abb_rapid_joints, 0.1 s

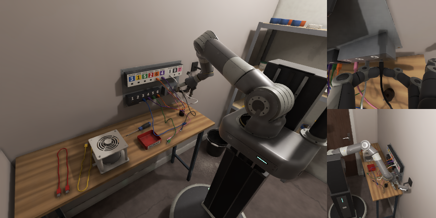R joints 94 68 -43 84 -56 -81 -147, -155 -683 983, 40 -55 -73, -87 2 -49, 5, tips 0 -16 156, 30 122 160, 0 13 159, -30 126 156. Torso joints 919. Base. Camera 655 163 1562, -52 -66 -55, -81 58 7
MoveAbsJ [93.8,68.5,-42.8,83.7,-55.9,-80.9,-146.8], vmax, fine, tool0;
g_MoveTo 5.4;
Set_thumb [0.0,-15.9,156.5];
Set_index [30.3,121.8,159.6];
Set_middle [0.0,12.8,158.6];
Set_ring [-30.3,125.7,155.7];
Set_torso [919.0];
Set_base [0.0,0.0,0.0];

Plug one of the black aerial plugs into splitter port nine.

MoveAbsJ [93.8,68.7,-42.7,83.1,-55.9,-80.6,-146.5], vmax, fine, tool0;
g_MoveTo 0.0;
Set_thumb [0.0,2.1,145.5];
Set_index [30.3,126.0,155.4];
Set_middle [0.0,-16.4,138.5];
Set_ring [-30.3,125.8,155.6];
